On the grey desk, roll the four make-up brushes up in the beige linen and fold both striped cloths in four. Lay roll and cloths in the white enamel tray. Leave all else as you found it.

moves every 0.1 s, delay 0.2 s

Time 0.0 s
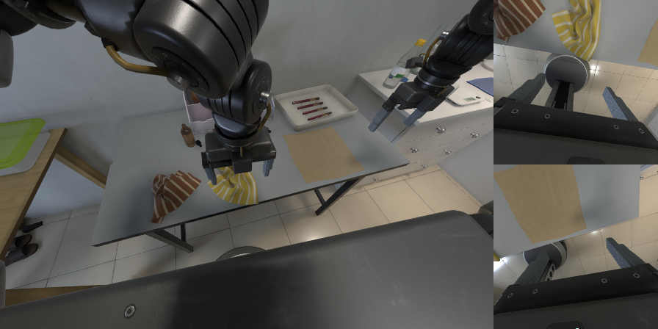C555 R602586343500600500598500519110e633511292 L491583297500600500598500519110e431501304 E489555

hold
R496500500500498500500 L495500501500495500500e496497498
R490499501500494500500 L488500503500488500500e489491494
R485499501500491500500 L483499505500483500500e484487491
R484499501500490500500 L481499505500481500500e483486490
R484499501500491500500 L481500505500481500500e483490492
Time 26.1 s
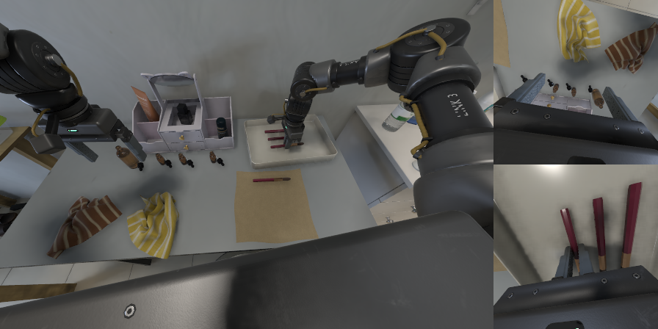C555 R538638369500600500486500599012e582538339 L416582309500600500400500498110e369497272 E489555

hold
R500487498e501488498
R499474497
R498470495
R498475492
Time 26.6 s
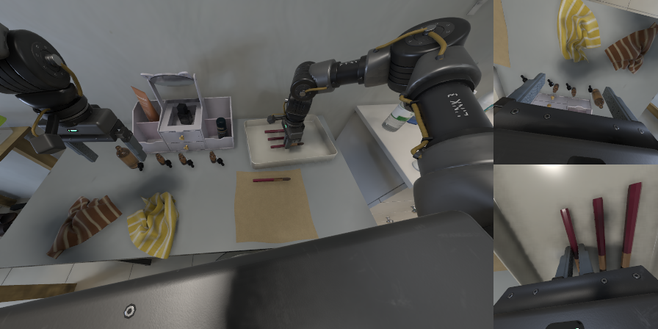C555 R538637369500600500486500599012e582536339 L416582309500600500400500498110e369497272 E489555

R493481486500501500500
R488485478500502500500
R482489466499503500500
R478490458499503500500
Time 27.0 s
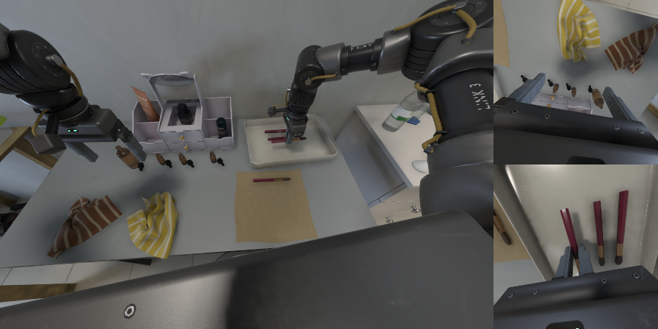C555 R537626366500600501486499599012e584529337 L416582309500600500400500498110e369497272 E489555

R477493453500502500500e489493501
R477496453500502500500e486492502
R480501454499502500500e483496503
R482506455499502500500
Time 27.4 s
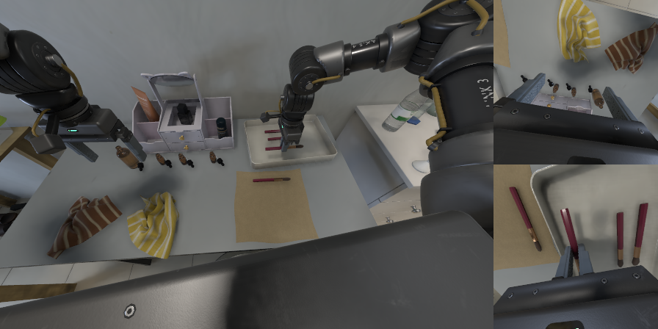C555 R529622350500600501490499599012e582526337 L416582309500600500400500498110e369497272 E489555

R484512455499502500500
R486515458
R489517465500502501500
R492517474
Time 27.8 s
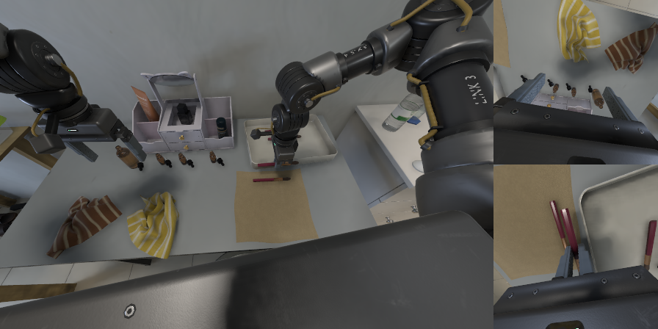C555 R521624332501600500493500600012e574526339 L416582309500600500400500498110e369497272 E489555

R496516486
R498515494
R500513499
R500513499
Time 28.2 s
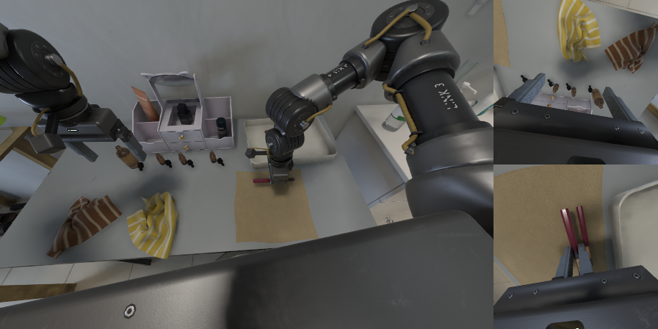C555 R518631320500600500495500600012e567532341 L416582309500600500400500498110e369497272 E489555

R500512500
R500512500
R500507500
hold
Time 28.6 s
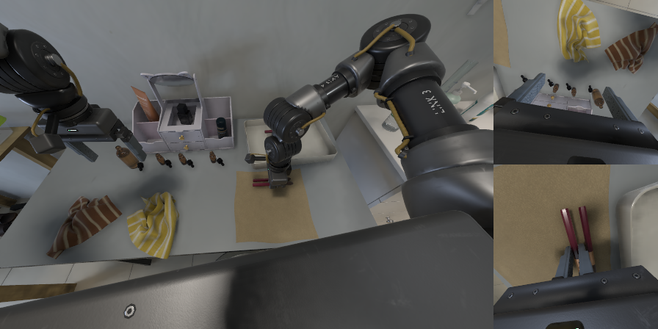C555 R518637320500600500495500600012e566538342 L416582309500600500400500498110e369497272 E489555

R500500500
hold
hold
R500500500500500500510
R500500500500500500506
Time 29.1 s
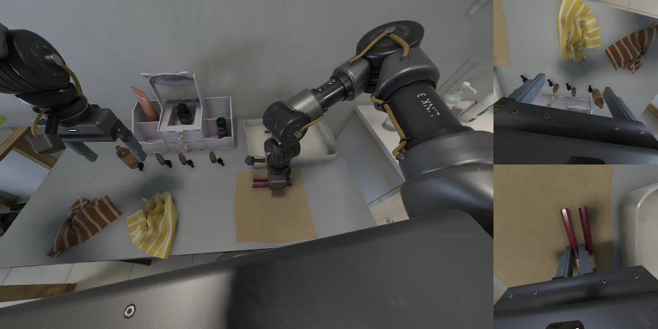C555 R518638320500600500495500600012e565539342 L416582309500600500400500498110e369497272 E489555

hold
hold
hold
hold
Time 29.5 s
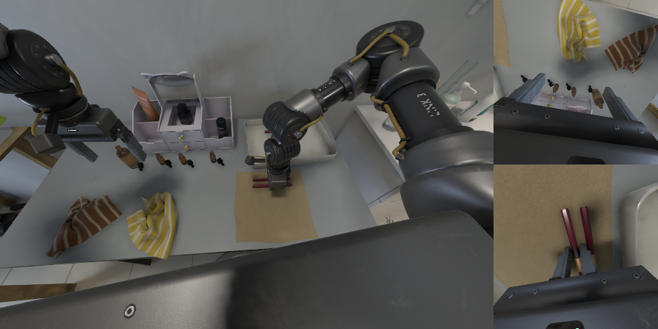C555 R518639320500600500495500600018e565539342 L416582309500600500400500498110e369497272 E489555

R500488500e499486498
R500478500
R500474500
R502478502499500500504
R505480511
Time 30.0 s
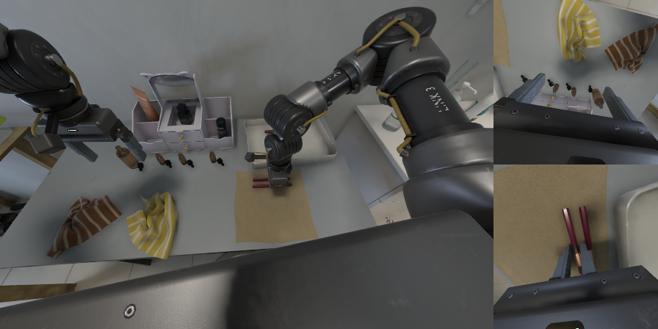C555 R518633320500600500495500600018e566535342 L416582309500600500400500498110e369497272 E489555

R509484522500499500507
R514486537
R518488549500498500503
R520491554e525493493
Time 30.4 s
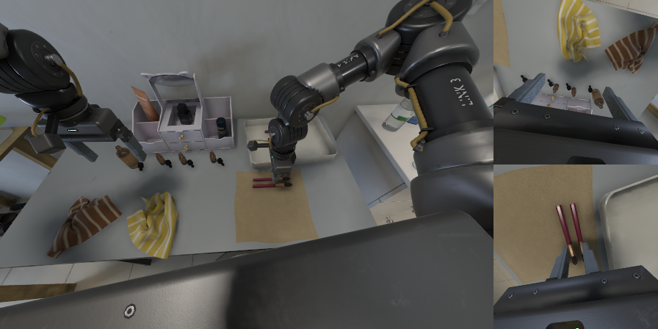C555 R520625326500600500494500600025e571528340 L416582309500600500400500498110e369497272 E489555

R519494553500498499500
R516497549
R514500544
R512502541501499500500
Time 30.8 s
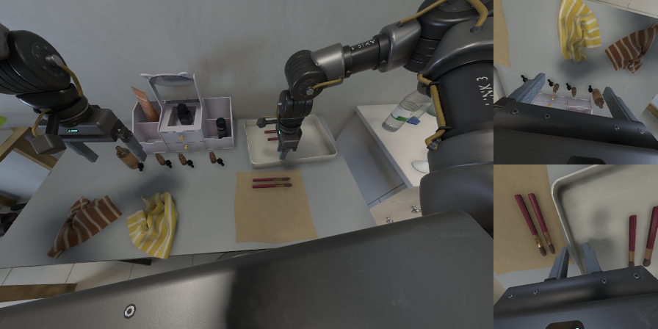C555 R527622347500600499491501600028e581526337 L416582309500600500400500498110e368497272 E489555

R512504541501499500503
R511507540
R510509539501500500504
R509512539501499500500e486508505
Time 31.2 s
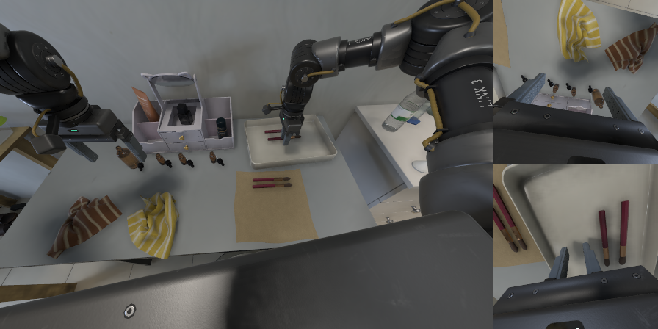C555 R533623364500600499490501600028e581528338 L416582309500600500400500498110e369497272 E489555

R509513536
R505508523
R502503508
R500500500
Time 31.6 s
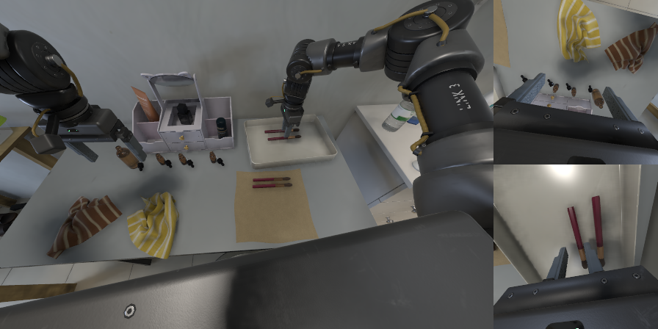C555 R536628379500600500489500599032e576531339 L416582309500600500400500498110e369497272 E489555

R500499499500500500500
hold
hold
R500508500
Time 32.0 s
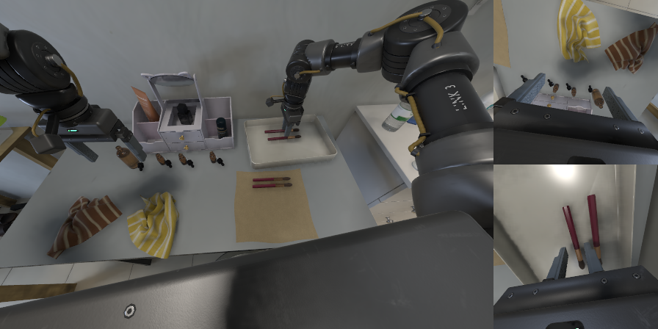C555 R536628380500600500489500599032e575532340 L416582309500600500400500498110e369497272 E489555

R500516500
R500519500
R500515500500500500497
R500512499
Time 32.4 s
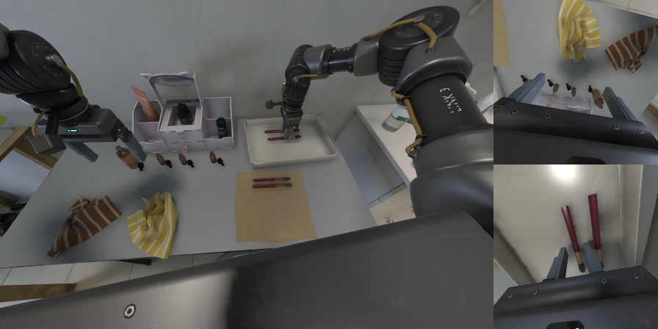C555 R537632380500600500489500599032e575534340 L416582309500600500400500498110e369497272 E489555

R500510499
R500509500
R500506501
R500503500
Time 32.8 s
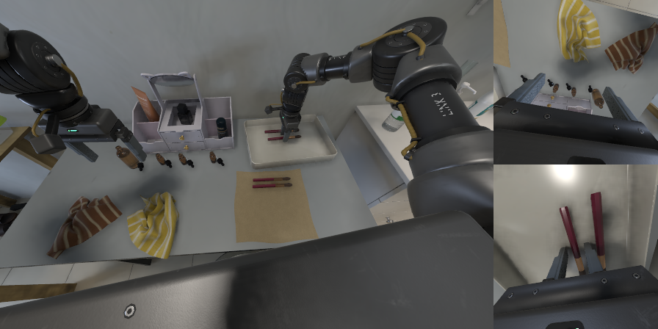C555 R537637380500600500489500599032e574538341 L416582309500600500400500498110e369497272 E489555

R500501500
hold
hold
hold
hold
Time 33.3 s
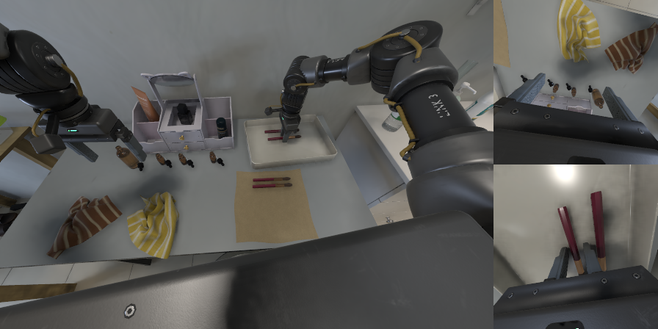C555 R537638380500600500489500599029e574539341 L416582309500600500400500498110e369497272 E489555

hold
R500500499500500500495
hold
R500500500
R500500500500500500495
hold
R500500500500500500495
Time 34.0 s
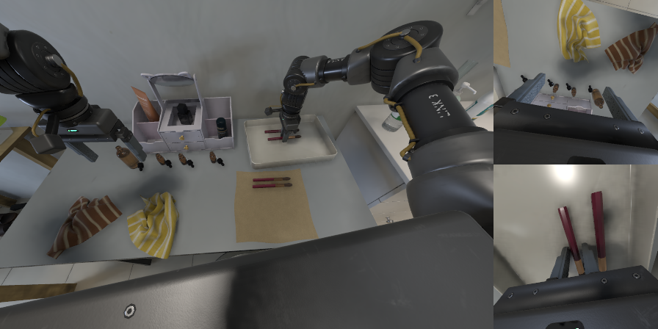C555 R536638380500600500489500599019e574539341 L416582309500600500400500498110e369497272 E489555

hold
R500500500500500500496
hold
R500500500500500500496
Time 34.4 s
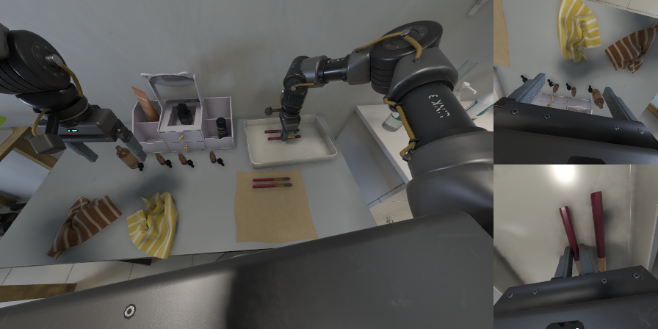C555 R537638380500600500489500599013e574539341 L416582309500600500400500498110e369497272 E489555

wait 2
R500486498
R499474497
R498470496
R497476492
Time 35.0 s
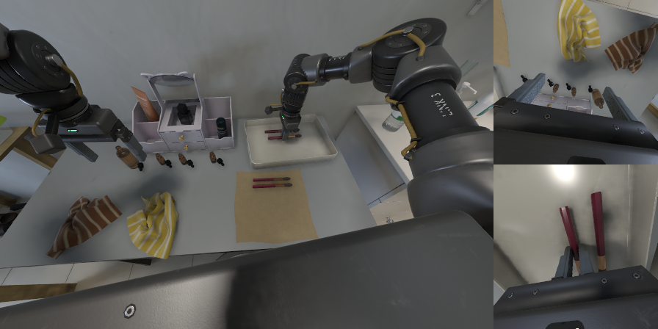C555 R536635380500600500489500599013e574538341 L416582309500600500400500498110e369497272 E489555

R496482486e505484496
R493487478
R490490467500501500500
R487491457
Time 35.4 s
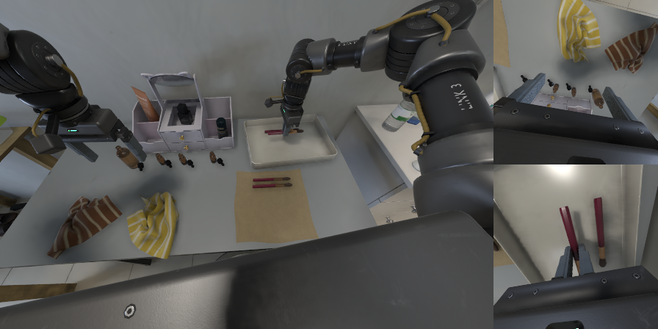C555 R535626376500600500489500599013e577531339 L416582309500600500400500498110e369497272 E489555

R485493449
R484494446499501500500e504493497
R484496448e499494499
R486498451499501500500e495495500
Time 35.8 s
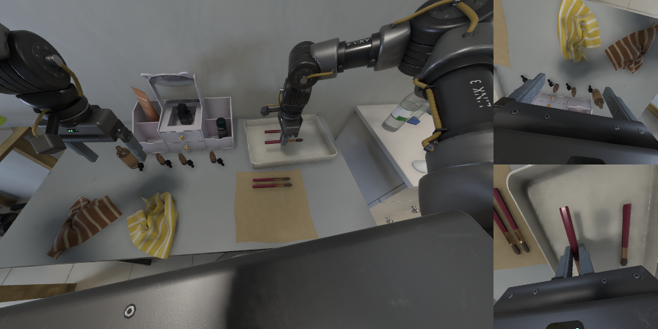C555 R530623358500600501490499600013e581528338 L416582309500600500400500498110e369497272 E489555

R487501453e492498502
R488504454499501500500e488501503
R489507455e483502504
R489510456500501500500e479506506
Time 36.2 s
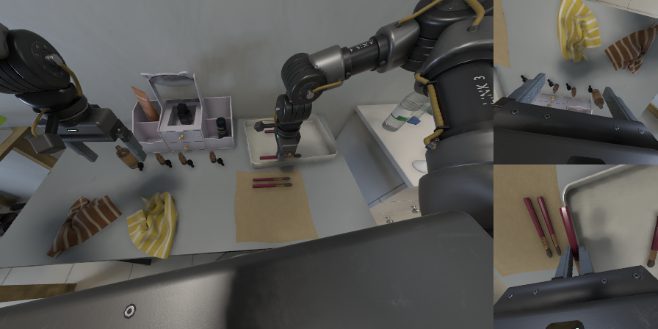C555 R524622338500600501492500600013e579526338 L416582309500600500400500498110e369497272 E489555

R490512459500501500500e477510507
R491513463499502501500e475511505
R493514471e478511504
R495513480500501500500e481512504
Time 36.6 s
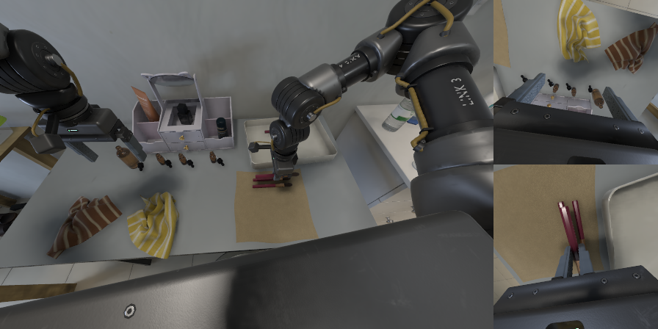C555 R520627321500600501493499600013e571528340 L416582309500600500400500498110e369497272 E489555

R497513490e489513504
R499512496e495512503
R499513499e498511503
R500512499
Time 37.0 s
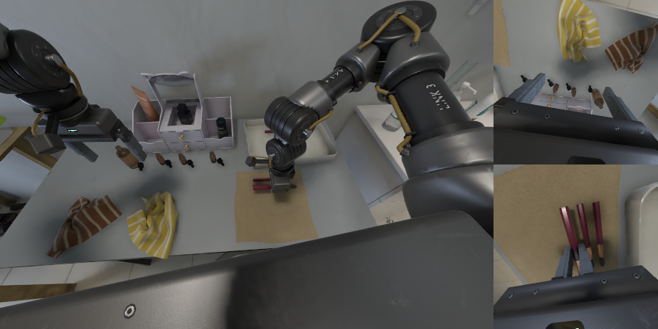C555 R518632314500600500495500600013e563532341 L416582309500600500400500498110e369497272 E489555

R500513499
R500512499
R500508500
hold
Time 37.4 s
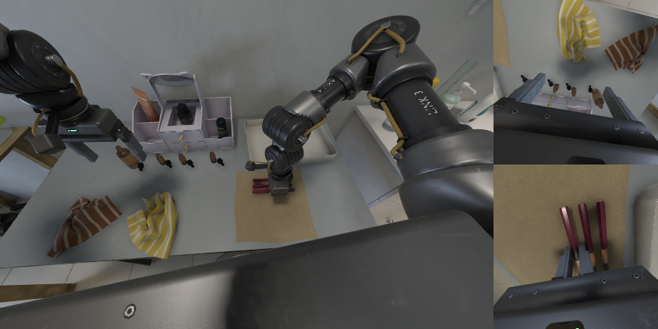C555 R518637313500600500495500600013e562538342 L416582309500600500400500498110e369497272 E489555

R500500500
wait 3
R500500500500500500510
R500500500500500500506
hold
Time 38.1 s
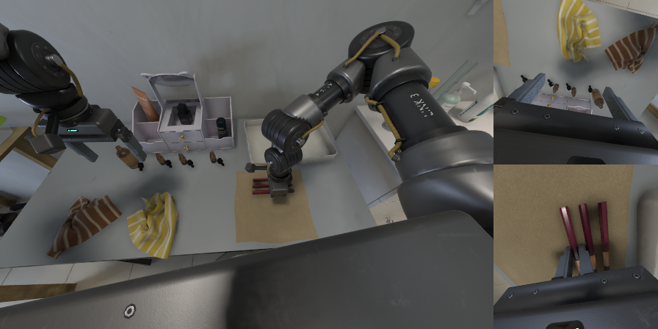C555 R518639313500600500495500600013e562540342 L416582309500600500400500498110e369497272 E489555

hold
hold
hold
R500488500
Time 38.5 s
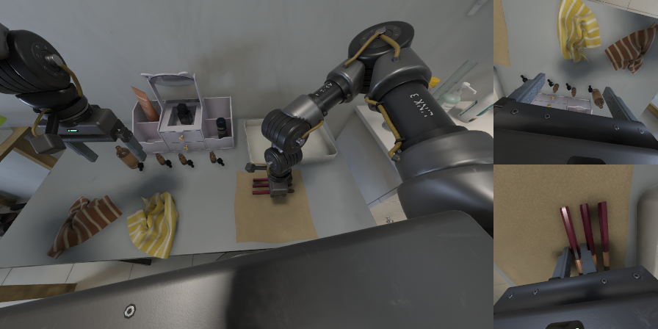C555 R518639313500600500495500600019e562540342 L416582309500600500400500498110e369497272 E489555

R501478500
R501474501
R501478501500500500503
R503483507
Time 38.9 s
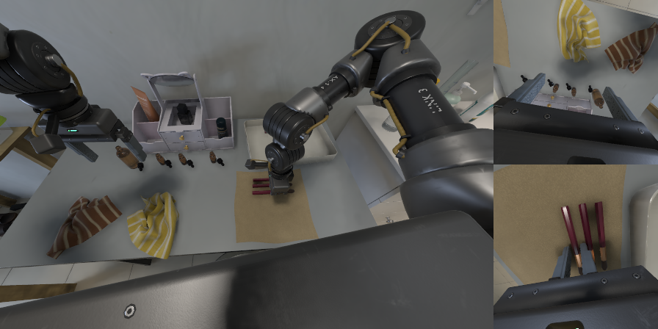C555 R518633313500600500495500600019e562536342 L416582309500600500400500498110e369497272 E489555

R505486515499499500505
R509488528
R512489538500499500500
R515491547500499500500e530493493
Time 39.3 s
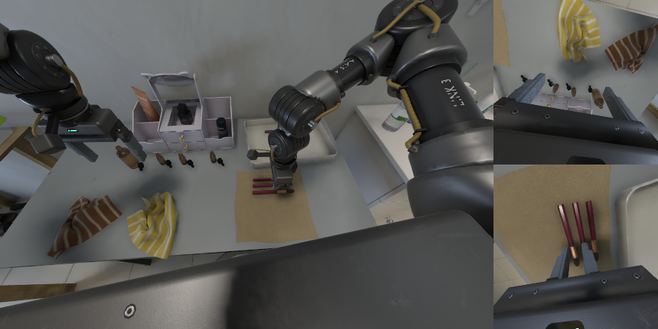C555 R520626318500600500494500600024e567529340 L416582309500600500400500498110e369497272 E489555

R515493551500498500504e525494493
R514495553e518498495
R513496552e511500497
R512498551e505501499
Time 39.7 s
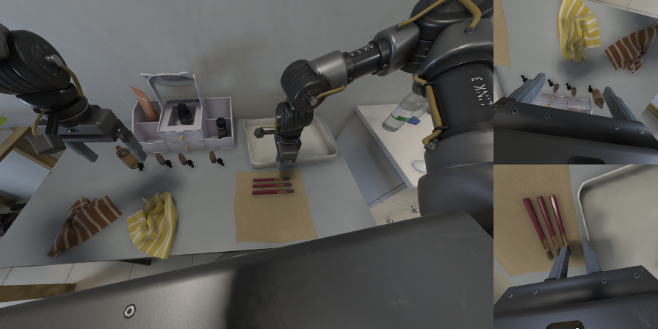C555 R525623337500600499492501600028e579526338 L416582309500600500400500498110e369497272 E489555

R511501549e498503501
R510504550e493505503
R508506551501500500503
R508507553
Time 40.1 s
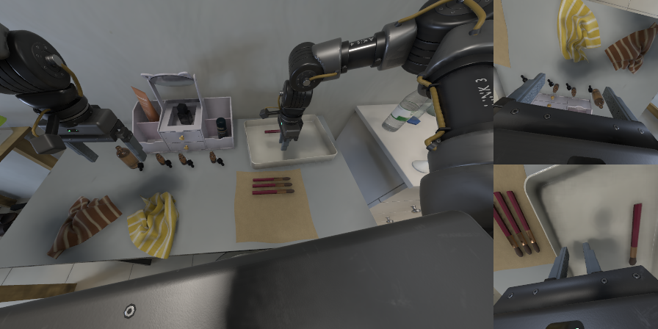C555 R530622358500600499492501600028e582527337 L416582309500600500400500498110e369497272 E489555

R508509556501501500504
R508512557
R506512554
R504508535
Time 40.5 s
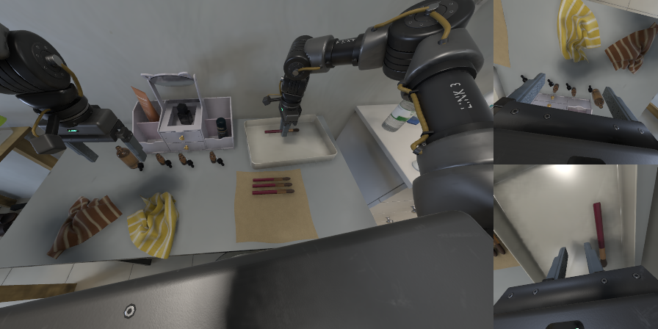C555 R533625380499600499493501600032e575531340 L416582309500600500400500498110e369497272 E489555

R501503514
hold
hold
hold
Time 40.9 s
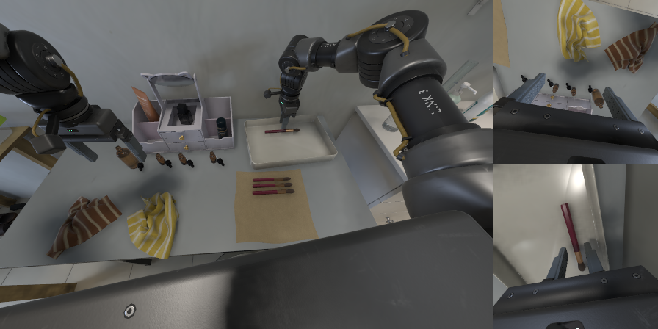C555 R535628391500600500493500600032e566536342 L416582309500600500400500498110e369497272 E489555

hold
R499501500
R499501500
R499501500
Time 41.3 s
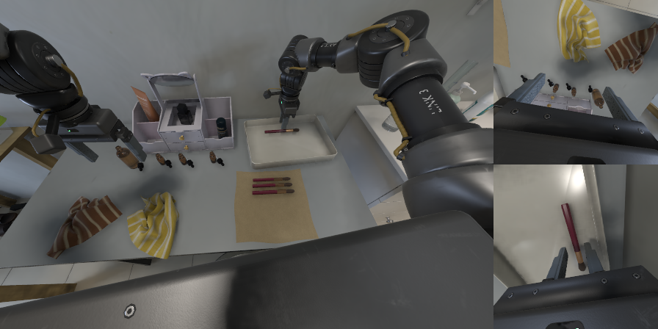C555 R535628391500600500493500600032e566536342 L416582309500600500400500498110e369497272 E489555

hold
hold
hold
R500508499
R500515499500500500497
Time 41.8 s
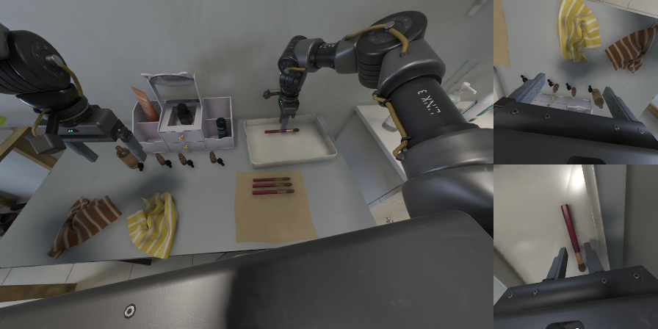C555 R534628391500600500493500600032e565536342 L416582309500600500400500498110e369497272 E489555

R500518499
R500515500
R500513500
R500510500
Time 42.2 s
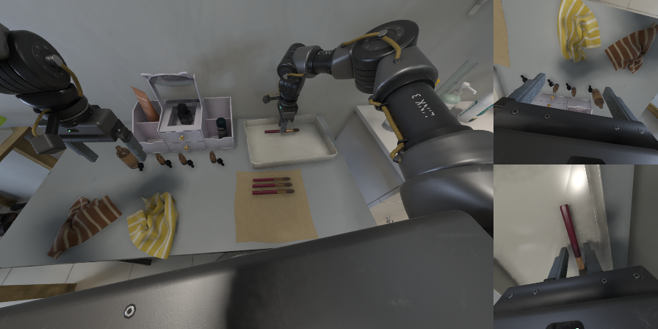C555 R534634391500600500493500600029e565539342 L416582309500600500400500498110e369497272 E489555

R500507500
R500506500
R500504500
hold
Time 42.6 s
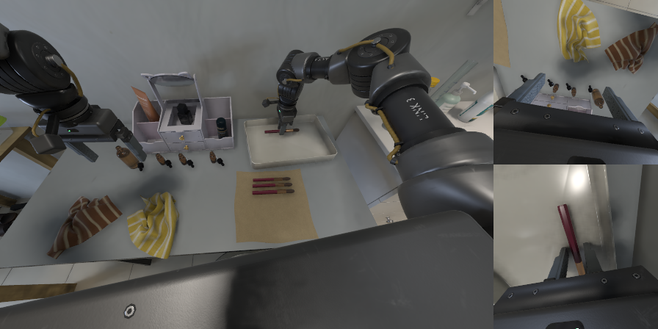C555 R534638391500600500493500600029e564543343 L416582309500600500400500498110e369497272 E489555

hold
R500500500500500500495
hold
hold
R500500500500500500495
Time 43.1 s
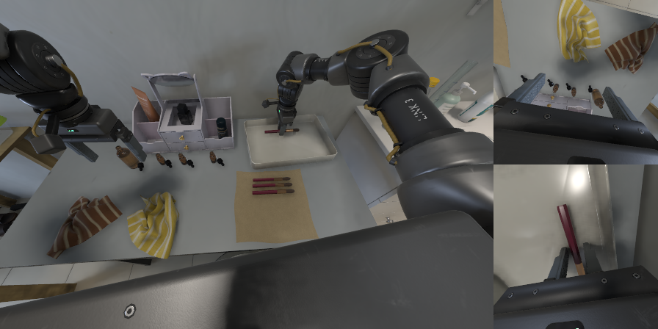C555 R534638391500600500493500600028e564543343 L416582309500600500400500498110e369497272 E489555

hold
R500501500500500500495
hold
R500500500500500500495
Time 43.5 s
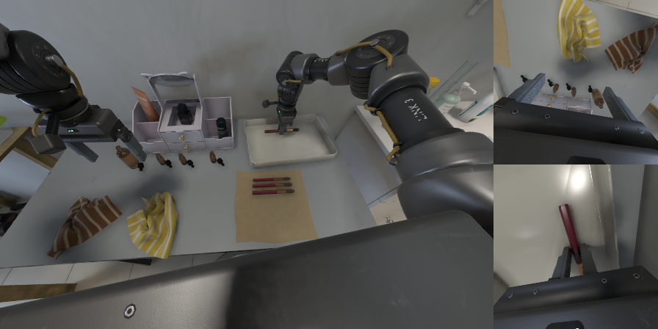C555 R534638391500600500493500600019e564543343 L416582309500600500400500498110e369497272 E489555

hold
hold
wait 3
R500487499
R499475497
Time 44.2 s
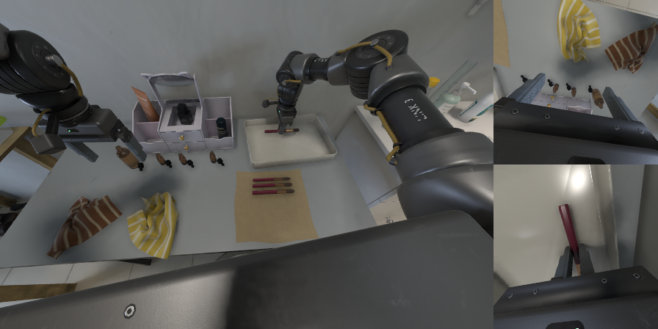C555 R534638391500600500493500600014e564543343 L416582309500600500400500498110e369497272 E489555

R498470495
R498476492
R496482487
R495488480
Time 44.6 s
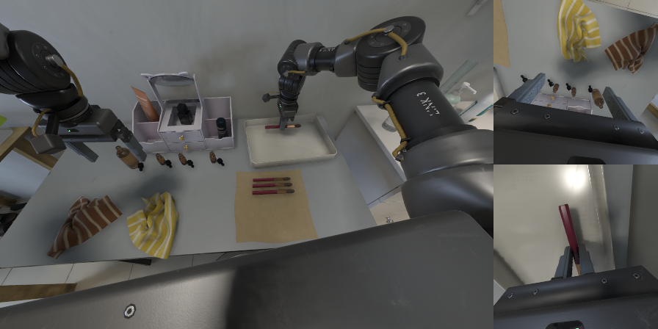C555 R534630390500600500493500600014e566538342 L416582309500600500400500498110e369497272 E489555

R494491469
R493493459500499500500
R491494450
R490494446
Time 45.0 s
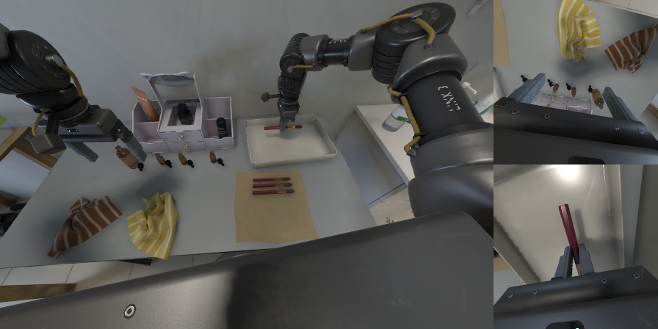C555 R532625380500600500493500600014e572533340 L416582309500600500400500498110e369497272 E489555

R490495444
R489496443
R490498446e503495498
R491499450
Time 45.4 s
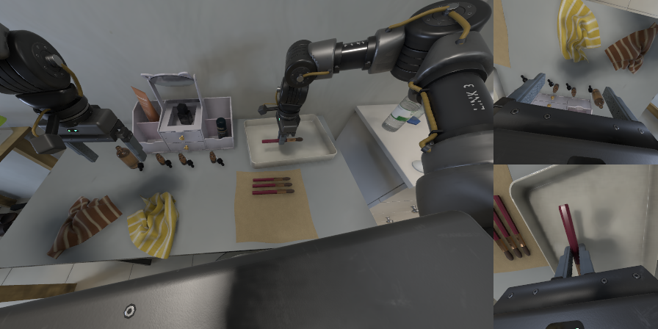C555 R528623359500600501492499600014e580531339 L416582309500600500400500498110e369497272 E489555

R491501453
R491502455
R491505455
R491507454499501500500
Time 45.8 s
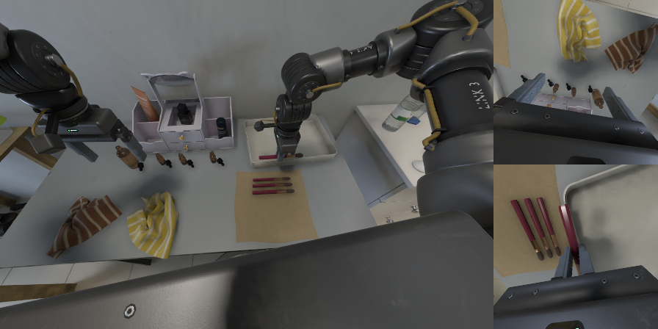C555 R524622339500600501492499600014e581530338 L416582309500600500400500498110e369497272 E489555

R491509455e476503505
R492510457499501500500
R493510462
R494511468500501500500e471504504
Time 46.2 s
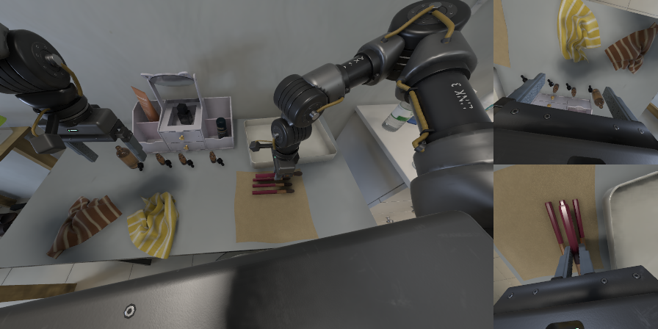C555 R521625320500600500493500600014e573531340 L416582309500600500400500498110e369497272 E489555

R495511476500501500500e474499503
R496511483e479501502
R498511491499501500500e488506501
R500512496
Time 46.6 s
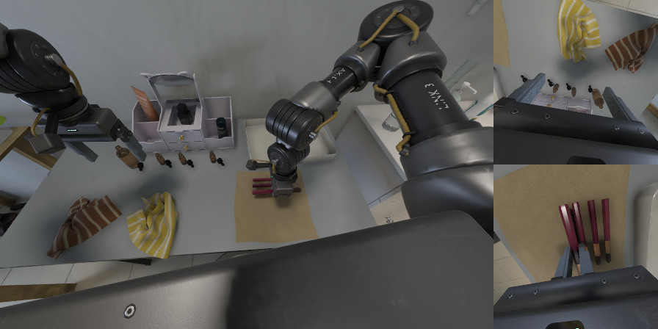C555 R518629309500600501494500600014e561532341 L416582309500600500400500498110e369497272 E489555

R500512499
R500512499
R499513500
R499513500
